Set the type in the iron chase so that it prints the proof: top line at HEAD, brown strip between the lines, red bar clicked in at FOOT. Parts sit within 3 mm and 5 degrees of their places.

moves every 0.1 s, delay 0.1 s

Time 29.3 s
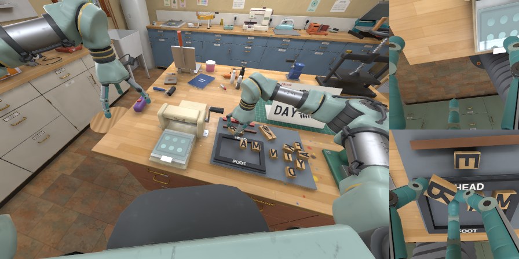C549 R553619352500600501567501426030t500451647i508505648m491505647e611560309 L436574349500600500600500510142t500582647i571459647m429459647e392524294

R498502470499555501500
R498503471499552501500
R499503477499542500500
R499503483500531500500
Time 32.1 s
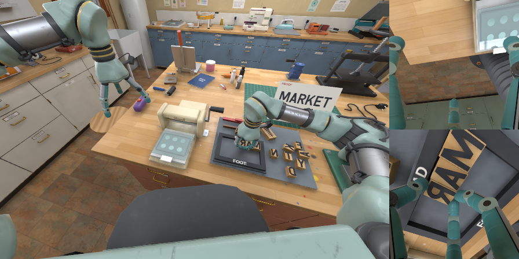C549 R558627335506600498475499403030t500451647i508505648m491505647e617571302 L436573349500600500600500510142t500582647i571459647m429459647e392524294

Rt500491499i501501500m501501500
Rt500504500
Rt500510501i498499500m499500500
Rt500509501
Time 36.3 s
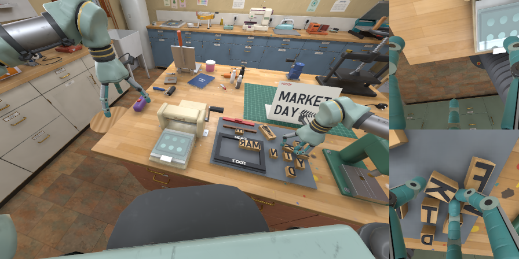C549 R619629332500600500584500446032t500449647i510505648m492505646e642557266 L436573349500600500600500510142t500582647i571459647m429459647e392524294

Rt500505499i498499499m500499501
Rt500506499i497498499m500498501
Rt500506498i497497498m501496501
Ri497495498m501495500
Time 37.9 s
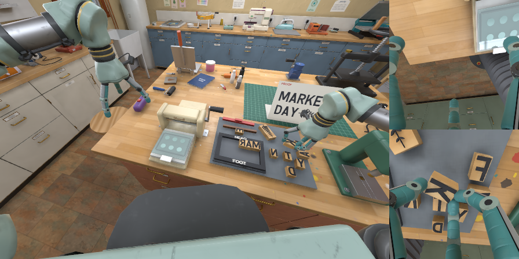C549 R615620333500600500579500439030t500449646i509504646m492503647e641555267 L436573349500600500600500510142t500582647i571459647m429459647e392524294

R425495506500538500500
R422497506500539500500
R422499505500540500500
R422499505500540500500
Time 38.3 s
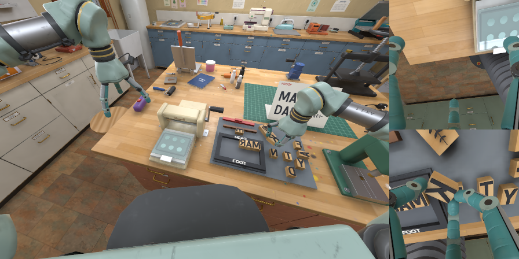C549 R592618335500600500549500413030t500449646i509503646m492503647e636558280 L436573349500600500600500510142t500582647i571459647m429459647e392524294

R422501505500540501500
R424502505500539501500
R428503505500537501500
R442503503500530500500
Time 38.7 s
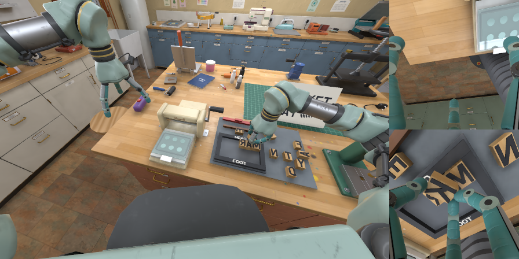C549 R566619337500600500505500400030t500449646i509503646m492503647e624564296 L436573349500600500600500510142t500582647i571459647m429459647e392524294

R459502502500522500500
R478501500500512500500
R490500499500506501500
hold
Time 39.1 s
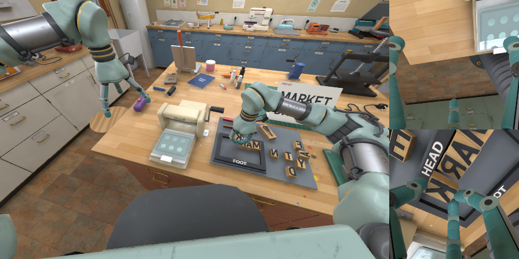C549 R551620337500600500478500403030t500449646i509503646m492503647e613569306 L436573349500600500600500510142t500582647i571459647m429459647e392524294

R500499499
hold
hold
hold
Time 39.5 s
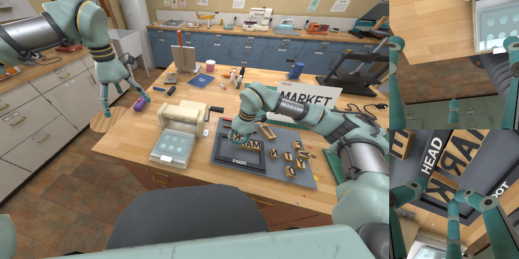C549 R549620338499600500474500403030t500449646i509503646m492503647e612570306 L436573349500600500600500510142t500582647i571459647m429459647e392524294

R500505498
R501511497501499500500
R501516497
R501516498
R501514498
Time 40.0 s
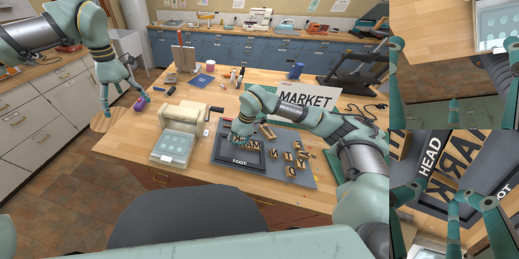C549 R550623337500600500475500403030t500449646i509503646m492503647e612571306 L436573349500600500600500510142t500582647i571459647m429459647e392524294

R501509498
R502505498
R502501498
hold
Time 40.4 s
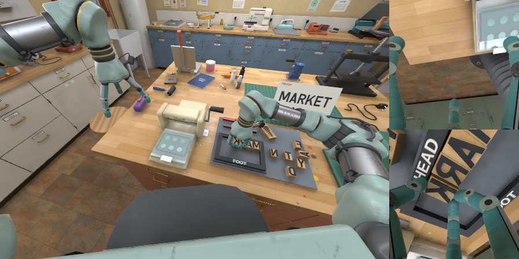C549 R550627337499600500475500403030t500449646i509503646m492503647e613574305 L436573349500600500600500510142t500582647i571459647m429459647e392524294

R501498499
hold
hold
R500499499
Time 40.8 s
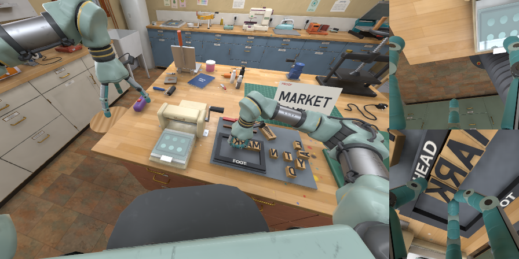C549 R550627337499600500475500403030t500449646i509504646m492503647e613574304 L436573349500600500600500510142t500582647i571459647m429459647e392524294

Rt500493500i499500500m500502500
Rt500488500i499500500m499504500
Rt500484499i501500500m499505499
Rt500493500i501500500m499502500
Rt500503500i501501500m500499500
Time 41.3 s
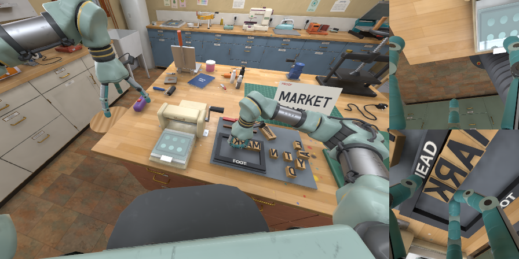C549 R551628337499600500475500403038t500439646i508503646m491506646e613574304 L436573349500600500600500510142t500582647i571459647m429459647e392524294

Rt500508500i500501500
Rt500507500
hold
Rm500499500
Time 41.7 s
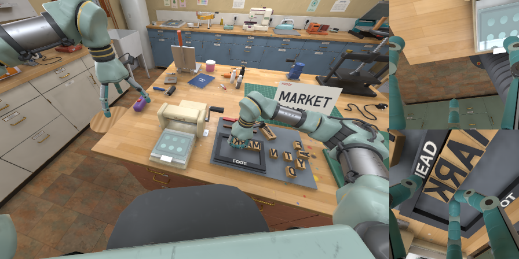C549 R551628337499600500475500403036t500443646i509504646m491506647e613574304 L436573349500600500600500510142t500582647i571459647m429459647e392524294

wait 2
R500492498
R500485498500498500500
R503479501500491500500
R506480507500482500500
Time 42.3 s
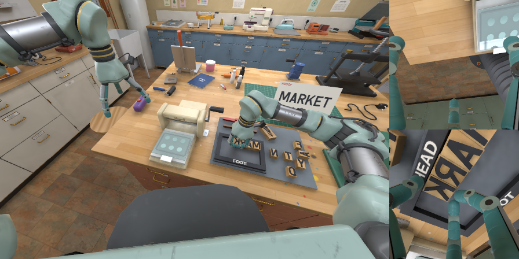C549 R551626337499600501476500403035t500444646i509504646m491505646e613573304 L436573349500600500600500510142t500582647i571459647m429459647e392524294

R512483516500468499500
R517488523500455499500
R521492528500446499500
R522496530500442500500
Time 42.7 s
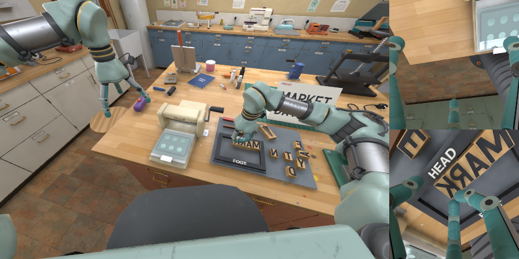C549 R553621340500600500499500400035t500444646i509504646m491505646e614566305 L436573349500600500600500510142t500582647i571459647m429459647e392524294

R523499530500441500500
R523502530500441500500
R522505529500442500500
R520507528501445500500
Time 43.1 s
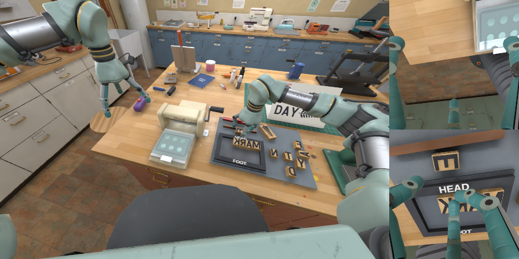C549 R561620352500600500567500426035t500444646i509504646m491505646e615560306 L436573349500600500600500510142t500582647i571459647m429459647e392524294

R516506522501456500500
R512505516501468500500
R506502508501482499500
hold
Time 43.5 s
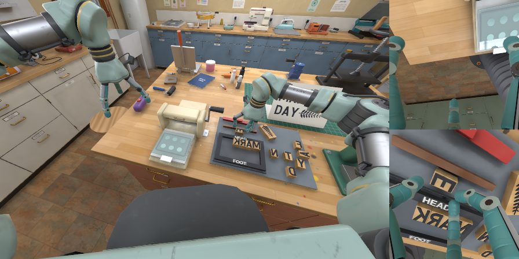C549 R567623360500600500596500471035t500444646i509504646m491505646e614557307 L436573349500600500600500510142t500582647i571459647m429459647e392524294

hold
hold
R499504497500504501500
R499509496499507501500
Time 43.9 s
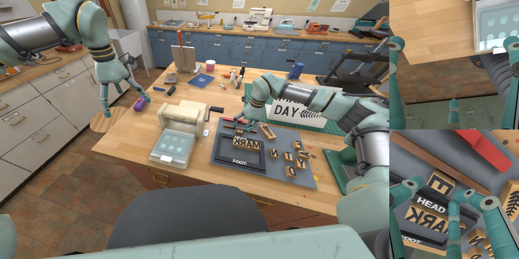C549 R568623361501600500598499478035t500444646i509504646m491505646e614557307 L436573349500600500600500510142t500582647i571459647m429459647e392524294

R499514496499507501500
R499514498
R499511499
R499508499
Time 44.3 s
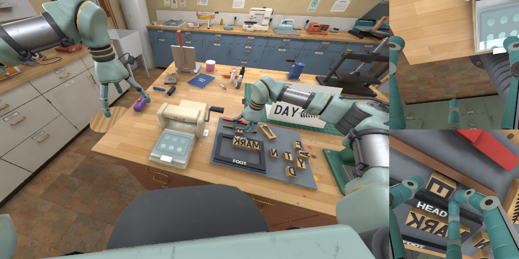C549 R567627360500600499596500472035t500444646i509504646m491505646e613559307 L436573349500600500600500510142t500582647i571459647m429459647e392524294

hold
hold
hold
hold
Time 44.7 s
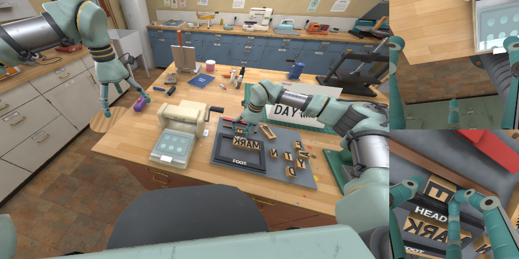C549 R567629360500600500596500472035t500444646i509504646m491505646e613561307 L436573349500600500600500510142t500582647i571459647m429459647e392524294

Rt500508500
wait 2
Rt500504500
Rt500506501i500500501
R500499499t500507501m501499500
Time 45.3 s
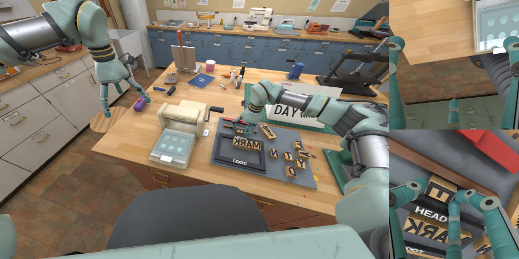C549 R567629360500600500596500472031t500450647i509505647m491506647e613561307 L436573349500600500600500510142t500582647i571459647m429459647e392524294

Rt500508501
Rt500508500i500498500m501497500
Rt500507499i499497499m501496500
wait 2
R500490499
R499480498500501500500
R497471496501505500500
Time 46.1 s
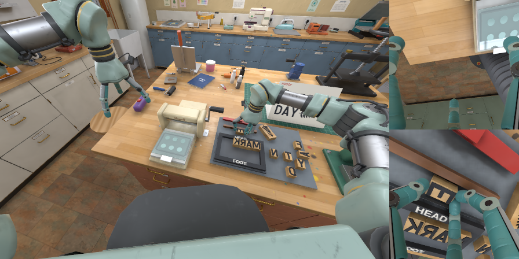C549 R567629360500600499596500472030t500452647i508506647m492506648e613561307 L436573349500600500600500510142t500582647i571459647m429459647e392524294

R493470493501512500500
R486475486500526500500
R478482480500540500500
R472489475499551500500
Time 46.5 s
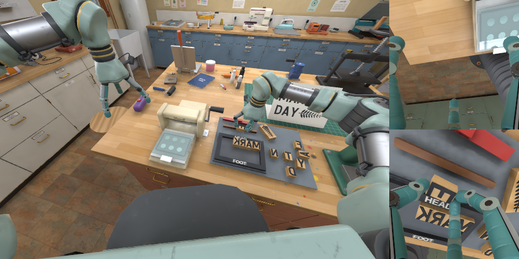C549 R566621359500600500593501464030t500452647i508506647m491506648e614557307 L436573349500600500600500510142t500582647i571459647m429459647e392524294

R468495472499557500500
R468498471500559501500
R467501470500560501500
R468502471500559501500
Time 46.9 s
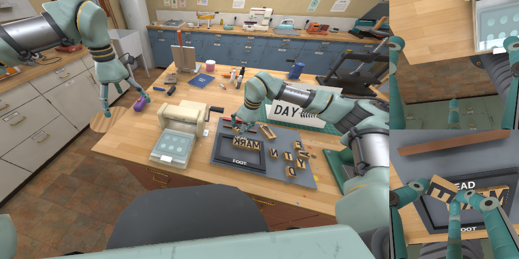C549 R556618350499600500552500415030t500452647i508506647m491506648e613560308 L436573349500600500600500510142t500582647i571459647m429459647e392524294

R470503472499556500500e485525507
R476503478499545500500
R483503484500533500500
R491502491500519500500
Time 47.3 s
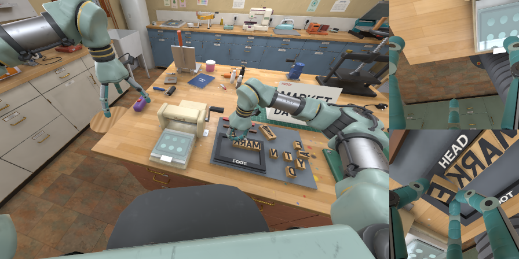C549 R547619342499600500497500400030t500452647i508506647m491506648e609567309 L436573349500600500600500510142t500582647i571459647m429459647e392524294

R496500495
hold
hold
hold
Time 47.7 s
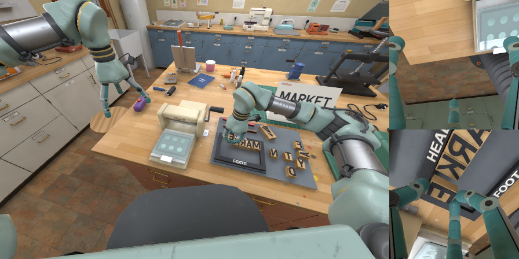C549 R544620339499600500474500403030t500452647i508506647m491506648e608570310 L436573349500600500600500510142t500582647i571459647m429459647e392524294

R500504499
R500510499
R500516499
R500516499
R501513499
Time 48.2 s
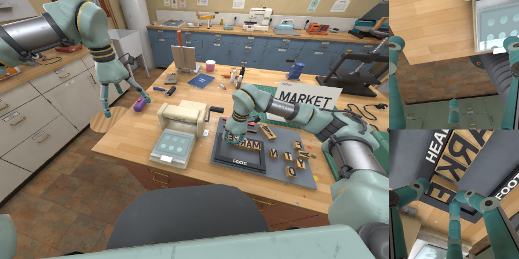C549 R544623339499600500474500403030t500452647i508506647m491506648e608571309 L436573349500600500600500510142t500582647i571459647m429459647e392524294

R501509499
R502506498
R503503498
hold
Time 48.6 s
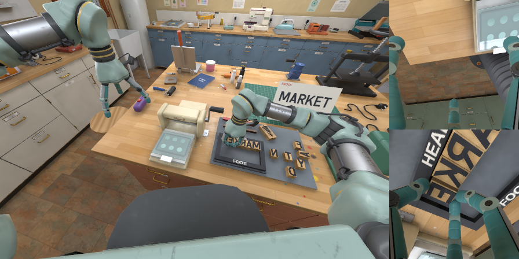C549 R544627339499600500474500403030t500452647i508506647m491506648e608574309 L436573349500600500600500510142t500582647i571459647m429459647e392524294

hold
hold
Rt500490500i500498499m500498498
Rt500481499i500497498m499498497
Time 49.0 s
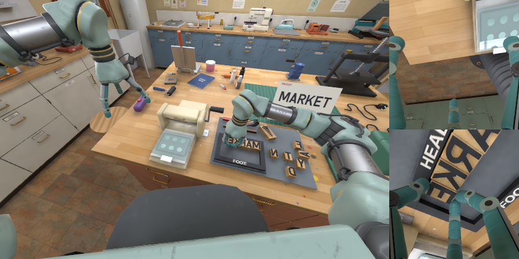C549 R545627339499600500474500403030t500452647i508506647m492506648e608574308 L436573349500600500600500510142t500582647i571459647m429459647e392524294

Rt500475497i500496498m497498498
Rt500489498i500499499m499499499
Rt500504500i500501501m500501501
Rt500512502i501503502
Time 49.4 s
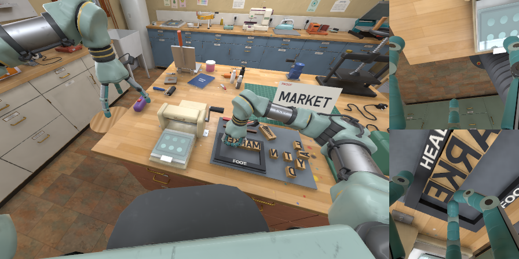C549 R545627339499600500474500403043t500431645i508503646m490504646e608574308 L436573349500600500600500510142t500582647i571459647m429459647e392524294

Rt500510502m501501501
Rt500506500i500501500
hold
hold
R500492497i500499500
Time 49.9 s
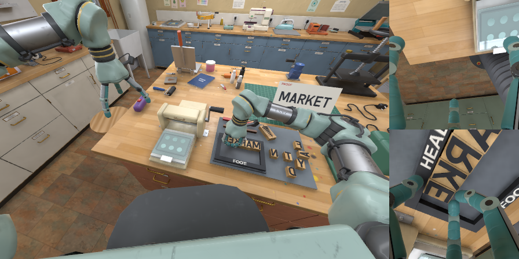C549 R545627339499600500474500403035t500443647i509506647m491505647e608574308 L436573349500600500600500510142t500582647i571459647m429459647e392524294

R502486496
R511480493
R524481489
R545484484
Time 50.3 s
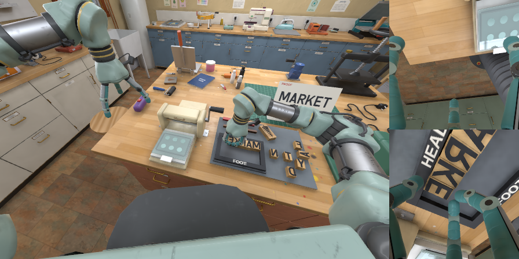C549 R545624338499600501474500403035t500443646i509505647m491505647e609572308 L436573349500600500600500510142t500582647i571459647m429459647e392524294

R562488479
R574493475
R579497473
R580500473
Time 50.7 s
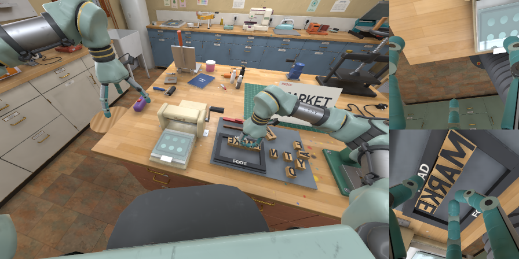C549 R563620333499600501474501403035t500443646i509505647m491505647e624567296 L436573349500600500600500510142t500582647i571459647m429459647e392524294

R579502473
R577505474
R572507475500501499500
R558507480
